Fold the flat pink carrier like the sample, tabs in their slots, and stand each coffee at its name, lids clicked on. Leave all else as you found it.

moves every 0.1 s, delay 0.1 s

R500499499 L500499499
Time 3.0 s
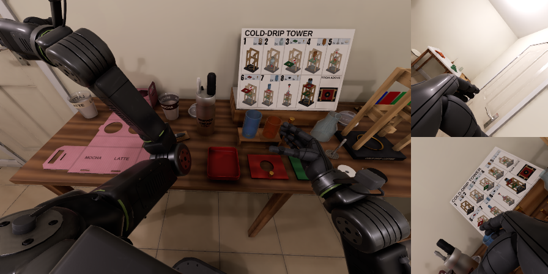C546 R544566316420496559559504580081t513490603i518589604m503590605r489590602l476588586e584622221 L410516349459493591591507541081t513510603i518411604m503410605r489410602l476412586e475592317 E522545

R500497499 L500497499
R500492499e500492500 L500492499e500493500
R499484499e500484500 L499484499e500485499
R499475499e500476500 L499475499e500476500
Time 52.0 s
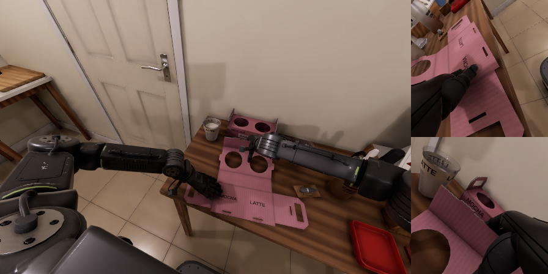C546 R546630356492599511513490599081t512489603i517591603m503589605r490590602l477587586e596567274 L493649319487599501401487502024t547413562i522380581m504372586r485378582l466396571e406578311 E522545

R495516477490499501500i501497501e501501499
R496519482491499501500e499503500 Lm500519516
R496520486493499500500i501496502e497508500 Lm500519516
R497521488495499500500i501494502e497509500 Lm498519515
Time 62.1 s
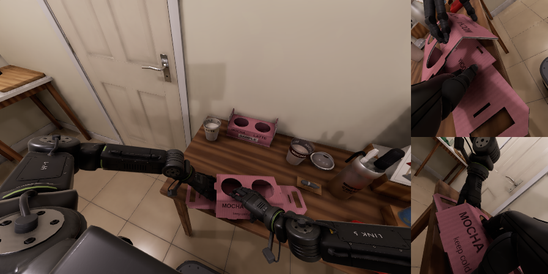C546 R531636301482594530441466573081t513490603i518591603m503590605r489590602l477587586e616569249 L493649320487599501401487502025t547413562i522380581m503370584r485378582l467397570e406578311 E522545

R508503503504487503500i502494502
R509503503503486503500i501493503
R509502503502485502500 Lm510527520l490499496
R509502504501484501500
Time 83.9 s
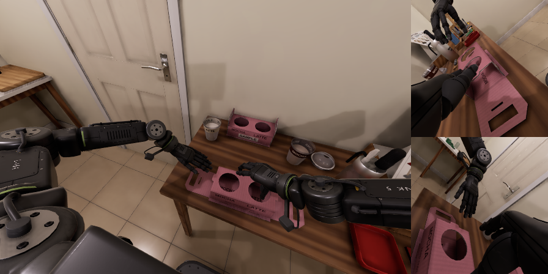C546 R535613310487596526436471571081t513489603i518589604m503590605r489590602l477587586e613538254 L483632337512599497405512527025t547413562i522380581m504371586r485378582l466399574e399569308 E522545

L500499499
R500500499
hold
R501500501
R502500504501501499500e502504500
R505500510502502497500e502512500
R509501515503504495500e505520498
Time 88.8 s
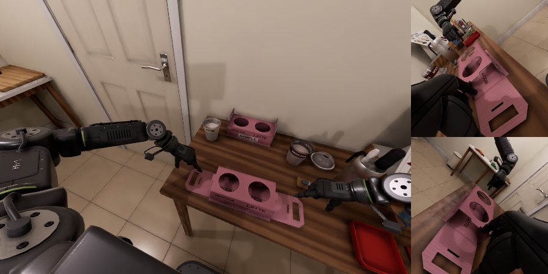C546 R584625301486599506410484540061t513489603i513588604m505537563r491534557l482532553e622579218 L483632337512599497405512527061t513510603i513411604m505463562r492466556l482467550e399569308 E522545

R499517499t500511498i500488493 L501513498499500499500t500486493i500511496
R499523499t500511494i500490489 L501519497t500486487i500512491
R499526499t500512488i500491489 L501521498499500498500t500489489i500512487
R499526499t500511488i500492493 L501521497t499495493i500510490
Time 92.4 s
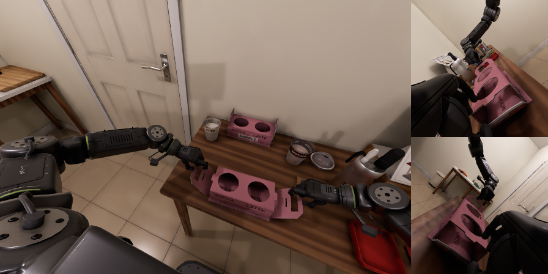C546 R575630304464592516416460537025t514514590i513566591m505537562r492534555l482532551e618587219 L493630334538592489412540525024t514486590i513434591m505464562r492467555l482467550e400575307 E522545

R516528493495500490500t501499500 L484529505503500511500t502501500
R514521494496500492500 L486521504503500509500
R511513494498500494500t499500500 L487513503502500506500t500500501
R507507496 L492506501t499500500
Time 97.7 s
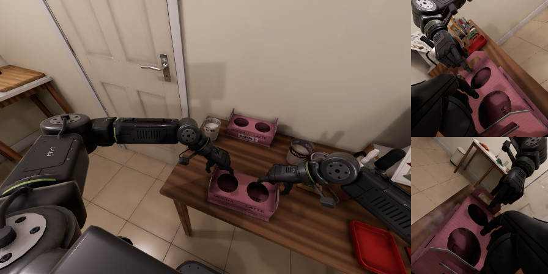C546 R555622311491600504408490539048t513499603i513581604m505537562r492534555l482532551e616584237 L511622326509600497404510526048t512502604i512419604m505464562r492467555l482467550e414569319 E522545

R511492495 L489491502499500496500
R506495497 L494494501
R502498499500500501500
hold
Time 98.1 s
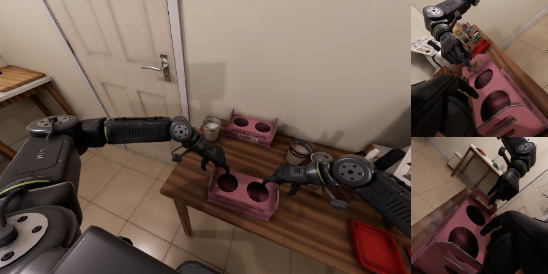C546 R557620310488599505409487539048t513498603i513581604m505537562r492534555l482532551e617584235 L509620327513599496404513526048t512502604i512419604m505464562r492467555l482467550e411569318 E522545

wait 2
Lt500501500i500498500m500500501
Lt500508499i501490497m499497511r500500505l500500501
Lt500518495i503481492m498477529r499494523l500500513
Lt499524489i505476488m498445532r497463541l497482534
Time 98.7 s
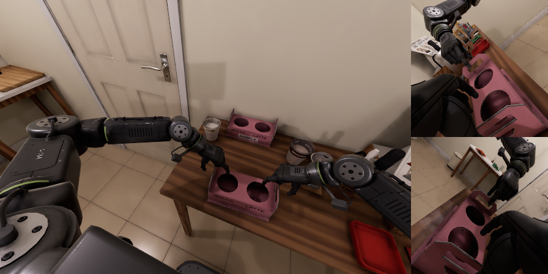C546 R557620310488599505409487539048t513498603i513581604m505537562r492534555l482532551e617584235 L509620327513599496404513526055t512506603i513414603m505463569r492467558l482467551e411569317 E522545

Lt498521487m499432517r495431530l492448533
Lt500513490i503488492m500449502r497434513l492428506
Lt501506494r502458495l494444488
Lm500490495r503486494l498473482
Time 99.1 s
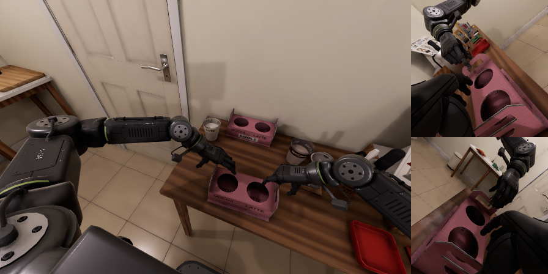C546 R557620310488599505409487539048t513498603i513581604m505537562r492534555l482532551e617584235 L509620327513599496404513526081t512530591i518392591m503396594r487402595l474409583e411569317 E522545

Lm500495497r502491494l500493492
Rt500499500i500502500m500500501
Rt500492499i501509497m499503511r500499504l500500501
Rt499481495i503520492m498521528r499508525l500501513
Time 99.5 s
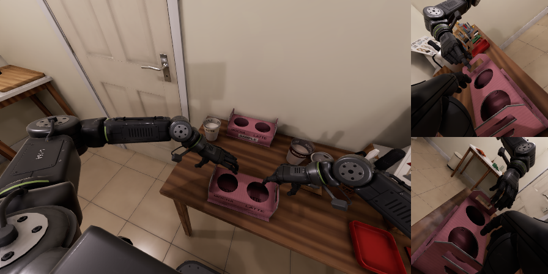C546 R557620310488599505409487539049t513498603i513582604m505537563r492534555l482532551e617584235 L509620327513599496404513526081t513531589i518390590m503390591r489390588l474396572e411569317 E522545

Rt499476490i504522490m498555532r496538541l497518533
Rt498479487i504520489m499567518r498566532l493553532
Rt499488490i503512492r499565511l491570507
Rt501495494l495554491
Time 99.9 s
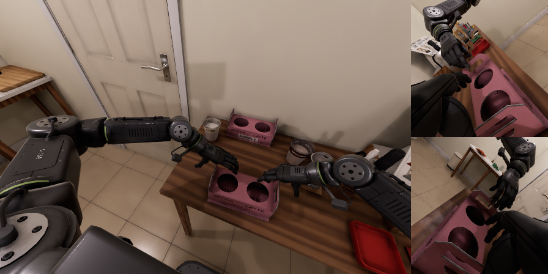C546 R557620310488599505409487539081t511472593i517606593m503593597r489579599l478563589e617584235 L509620327513599496404513526081t513531589i518390590m503390591r489389588l474396571e411569317 E522545

Rt502498497m500511495r501516494l499525485
Rr500510494l500507493
R507490497t501504504i500495504m500497503r500499502l502499501 L493490502t500496504i500505504m500505504r500505504l502504505
R520474493500502500500m500495504 L480473508500499500500
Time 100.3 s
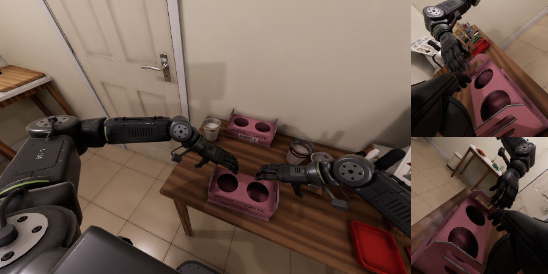C546 R557620310488599505409487539081t513469589i518610590m503610591r490608590l474603573e617583234 L509620327513599496404513526081t513531589i518390590m503390591r489389588l474396571e411569317 E522545

R530464494499506501500i500495504m500495504l501498503 L473463515498494499500t500496504i500505504m500504504
R532465499498513503500t500503503i500496503m500496503l500499502e512479484 L474463523496487499500t500497502i500504504m500504504r500504504
R527474506497519505500l500499501 L482473527494481498500r500503503
R522483512497522506500t500502502i500498502 L489483529493478498500t500498501
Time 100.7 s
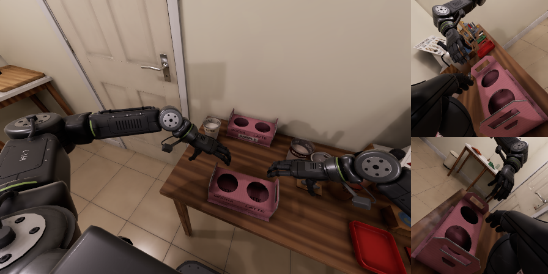C546 R566609309486599505413486547081t513474594i518604595m503604596r490603594l476600576e621577229 L501609332514599494403515517081t513526594i518396595m503395596r490395593l476401577e404564314 E522545

R518489515497523506500t500500499i500499500m500500501 L494490529492476498500i500502501e496491498
R515493515497523506500t500503502i500497502m500498501 L497493528492476499500t500497501i500503501m500502500e499494500
R513494514497524506500t499500500i500499501m500501500 L498494527493476498500t500499501i500500499m500501500e499495500
R512495514497524506500t500504502i500498501m500499500 L499494527493477498500i500499499
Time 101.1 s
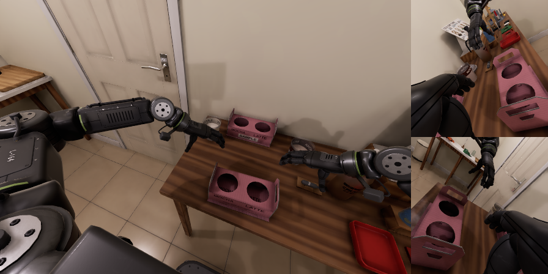C546 R572605314480598505429482568081t513476595i518601596m503602597r490603594l476599576e622575227 L499605342518598490402517489081t513524595i518399597m503398597r490397594l476401577e402561312 E522545

R512496514497523506500t500506503i500496502m500498500 L499495527493477498500m500499500
R512496515497523505500t500499500i500501499m500501500 L499495527493476498500
R512496515497523505500t500498499m500501500 L499496527493476498500
R512495515497523506500 L498495526493476498500
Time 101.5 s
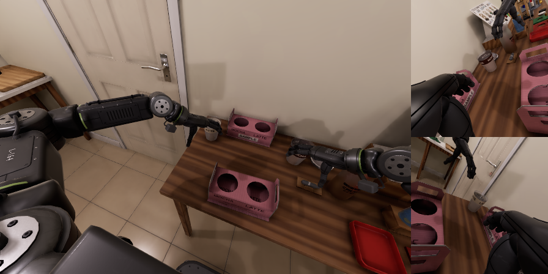C546 R576604318476597507449481584081t513480598i518599598m503601597r490603594l476599576e622575226 L499604350523597487408517465081t513523596i518398596m503398597r490397594l476401577e403561313 E522545

R512495514497523506500 L498495526493477498500
R512495514497523506500 L499495526493477498500
R512496514497524505500 L499495526493477498500
R512496515497524505500 L499495527493476499500
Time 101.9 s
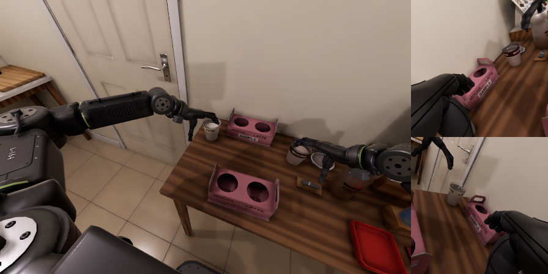C546 R580603324471595511478483596081t513477596i518602596m503603597r490603594l476599576e622574227 L499602360529595485423514437081t513524596i518398596m503397597r490397594l476401577e404560314 E522545

R512496515497524506500 L499495527493476499500
R512496515497523506500 L499495527493476498500
R512496514497523506500 L499495526493476498500
R512495514497523506500e497499512 L498495526493476498500e511496509
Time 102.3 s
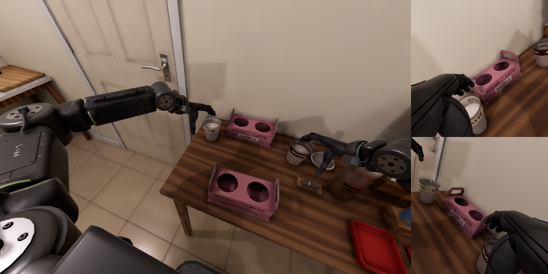C546 R584602329469594515502485599081t513477596i518602596m503603597r490603594l476599576e622575229 L499601369534593486441509420081t513524596i518398596m503397597r490397594l476401577e407560316 E522545

R512495514496523506500 L499495526493476498500
R511495515496523505500 L499494526493476498500
R511496515497523505500 L499496521495481499500
R511496515497524505500 L499497513497488499500
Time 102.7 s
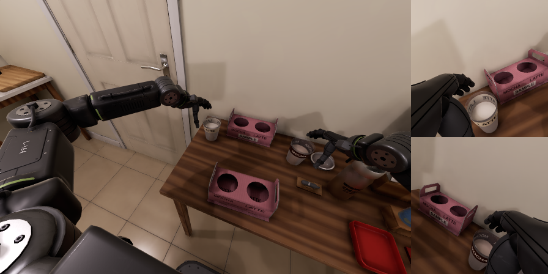C546 R589601335467592519532492594081t513477596i518602596m503603597r490603594l476599576e620575234 L499599379540591488468502405081t513524596i518398596m503397597r490397594l476401577e411559319 E522545

R512495514497524505500
R512495514497524506500
R509496511497519505500
R505498507498512503500
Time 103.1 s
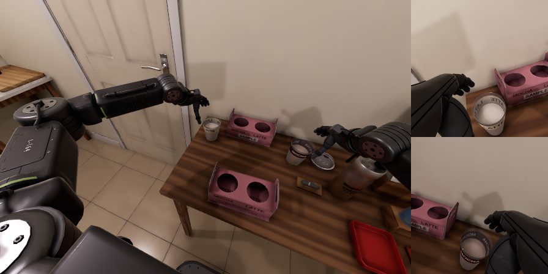C546 R593599340467591525557498582081t513477596i518602596m503603597r490603594l476599576e618576240 L499599381542590490475500403081t513524596i518398596m503397597r490397594l476401577e412559320 E522545

hold
hold
L500499498
hold
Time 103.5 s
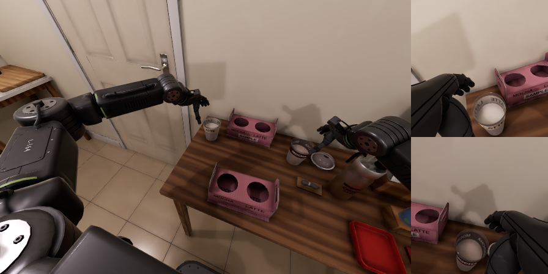C546 R593599342467591526563500578081t513477596i518602596m503603597r490603594l476599576e618576241 L499599381542590490475500403081t513524596i518398596m503397597r490397594l476401577e412559320 E522545

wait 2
R506512514 L509512513
R512525530 L518525527
R517536543 L525536537
R518540544 L525540538
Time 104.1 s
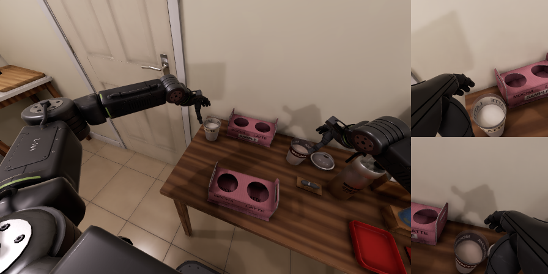C546 R596603348467591526563501578081t513477596i518602596m503603597r490603594l476599576e615578247 L502603387542590489475500403081t513524596i518398596m503397597r490397594l476401577e420562324 E522545

R514539535e481509526 L519539530
R509537522 L513537519e531514509
R504534510 L506535509e521514504
R501531504 L502531503
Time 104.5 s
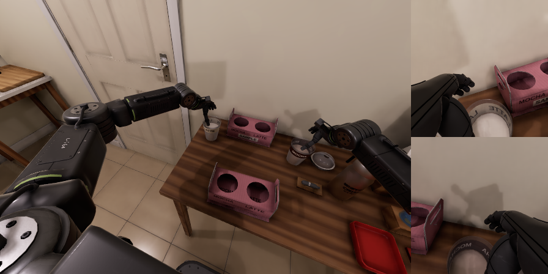C546 R600615358466591526563501578081t513477596i518602596m503603597r490603594l476599576e610580252 L508615395542590489475499403081t513524596i518398596m503397597r490397594l476401577e428566326 E522545

R500522500 L500522500
hold
R500503499
hold
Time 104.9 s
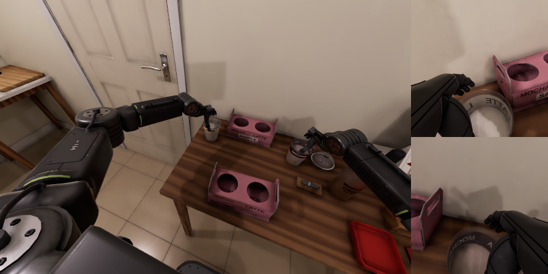C546 R601624359467591526563500578081t513477596i518602596m503603597r490603594l476599576e608584253 L509624397542590489475500403081t513524596i518398596m503397597r490397594l476401577e432570326 E522545

hold
Rt500502501i500499501m500497502r500498502l501498502 Lt500498502i500502502m500503502r500504502l500503503
Rt500505503i500496503m500495503r500495503l501496504 Lt500495503i500505503m500505503r500506504l500505504
Rm500495503r500495503 Li500505504m500505504
Ri500495503m500495503r500495503l500495504 Li500506504m500505503r500505503l500505504
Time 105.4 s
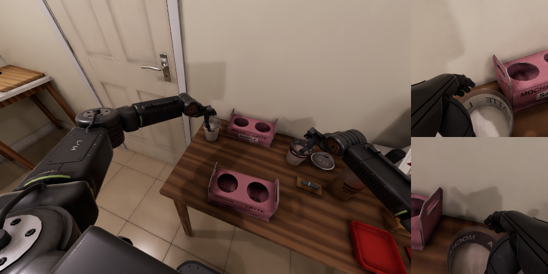C546 R601624359467591526563500578081t513480597i518600598m503599599r490600596l477597579e608584253 L509624397542590490475500403081t513521598i518401598m503401600r490401597l476405580e432570326 E522545

Ri500495503m500495503r500496503l500495503 Lt500498501i500505503m500505503r500505503l500505504
Rt500501501i500496503m500496503r500496503l500496503 Lt500498501i500508504m500506503r500505503l500505504
Rt500501501i500496503m500495503r500496503l500495503 Lt500498501i500507503m500505503r500505503l500504503
Rt500502502i500495503m500495503r500495503l500495504 Lt500497502i500505503m500505503r500505502l500505503
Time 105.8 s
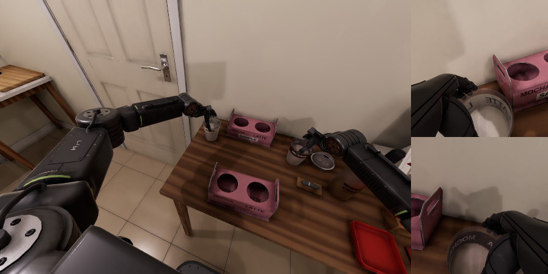C546 R601624359467591526563500578081t513482599i518595601m503594603r490595599l477592583e608584253 L509624397542590490475500403081t513518599i518408603m504407603r490407601l476410584e432570326 E522545

Rt500504502i500493503m500495502r500494502 Lt500496502i500501501m500505501r500506501
Rt500505503i500493503m500495501r500494501 Lt500496502i500499499m500506500r500505500
Rt500508503i500499500m500495500r500495501l500497502 Lt500495503m500505500r500506500
Rt500503501m500495500r500494500l500497502 Lt500496502m500505500r500506500
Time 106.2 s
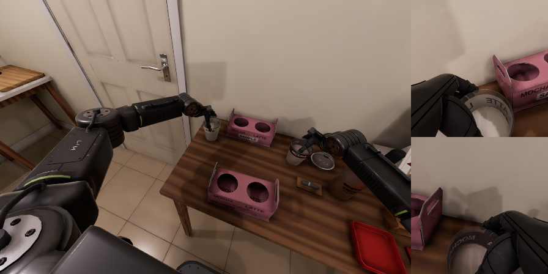C546 R601624360467591526563500578081t513485602i518590604m503588605r490588602l477587586e608584253 L509624397542590490475500403081t513514601i518409603m504413605r490414602l476414587e431570326 E522545

Rt500502501m500495500r500494500l500497502 Lt500500499m500506501r500506500
Rt500506502i500496501m500499500r500496500 Lt500498500i499500500m500501500r500502500
Rt501516504i500493502m500499500l500498501 Lt500488503i500505502m500501500l501504502
Rt501526506i500490503m500497501 Lt500479506i500509503m500503500
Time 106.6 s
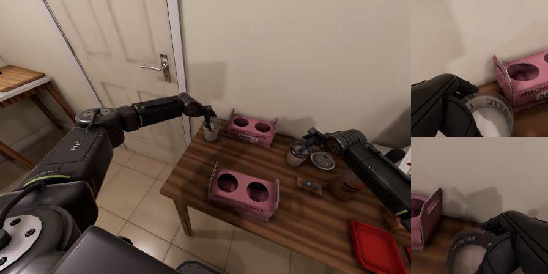C546 R601624360467591527563500578081t512484601i518590604m503584605r490583602l476584588e608584254 L509624397542590490475500403081t513515601i518410604m504417605r490419602l476414587e432570327 E522545

Rt501528505i499489503m500495501 Lt500474505i500512503m500506500
Rt500525504 Lm500507500
Ri499489503m500494500r500496501 Lt500477504r500504501
Li499513503m500509500r500506501
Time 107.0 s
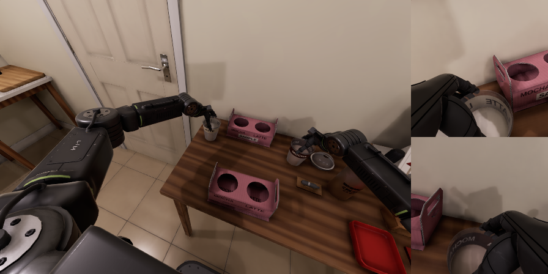C546 R601623360467591526563500578081t513489603i518589604m503585606r490583602l476582589e608584254 L509624397542590490475500403081t513510603i518411604m503415605r490417602l477418589e432570327 E522545

Lt500480503
hold
hold
R500499500 L501499499
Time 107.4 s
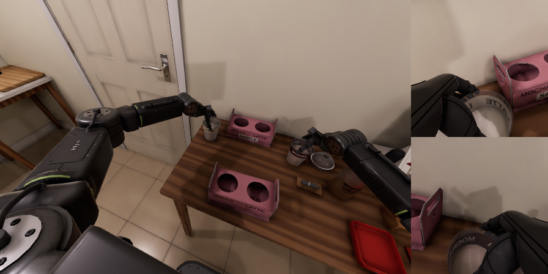C546 R601624360467591526563500578081t513490603i518588604m503584606r489582603l476582589e608584254 L509624397542590490475500403081t513510603i517412605m503416605r489419602l477418589e432570327 E522545

R500496500 L501496499
R500491500 L501491499
R500484499 L500484499
R500475498 L499475498t499480503i501511503m501508501r500503500
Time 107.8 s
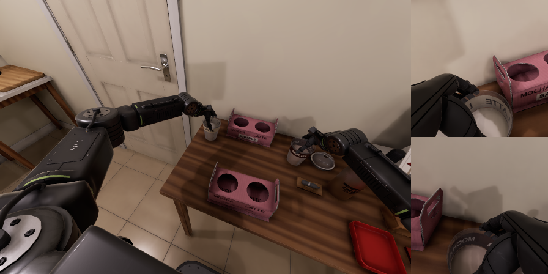C546 R601622359467591526563501578081t513490603i518588604m503584606r489582603l476582589e608583253 L509623397541590489475500403081t513510603i517412605m503416605r489419602l477418589e431569326 E522545

R499467497t499522504i499489503 L499467497
R499456498 L499458498
R498448498 L499451498
R494442496501498500500 L497446496500501500500
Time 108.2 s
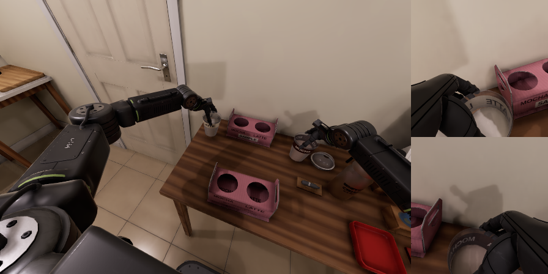C546 R601614359467591526563500578081t512489603i518588605m503584606r489582603l476582589e609580253 L509614396542590490475500403081t512510603i518412605m504416605r489419602l477418589e430566326 E522545

R486444492500496500500 L494447490500503500500e491477500
R472455485500492500500 L485454479500507500500
R458468480500488500500 L476465467500511500500
R447483475500485500500e505497494 L467478458500515500500
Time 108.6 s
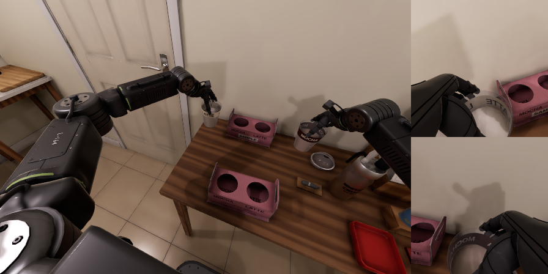C546 R597596357466591525560500580081t511489603i518588605m503584606r489582603l476582589e611574254 L507597394541590488473500404081t512510603i518412605m504416605r489419602l477418589e425559326 E522545

R442492473500484500500 L463488452500517500500
R441497472500484500500 L461496450500518500500
R441499472500483500500t501522504i499490503 L461498449500518500500
R441500472500483501500 L461500449499519500500
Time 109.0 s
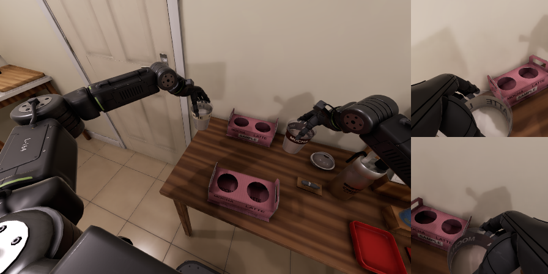C546 R576591348463591519544499590081t511489603i518588605m503584606r489582603l476582589e613574252 L494592378538591481454501411081t512510603i518412605m504416605r489419602l477418589e406557316 E522545

R440500472499483501500 L461499449499519500500
R440500472499483501500 L461500448499519500500
R440500472499483500500e493502510 L463499451500518500500t501481503i499511503m499508500r501503501
R441499472500483500500e495494511 L474499464
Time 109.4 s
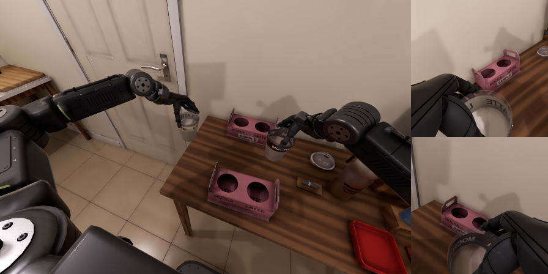C546 R559592341460591512528500596081t512489603i518588605m503584606r489582603l476582589e612575253 L482592363534591474439501421081t512510603i518412605m504416605r489419602l477418589e396557307 E522545

R441498472500483500500e493492514 L486499480499507500500
R442499472500484501500e490495516
R442500473500484501500
R444503474500484501500
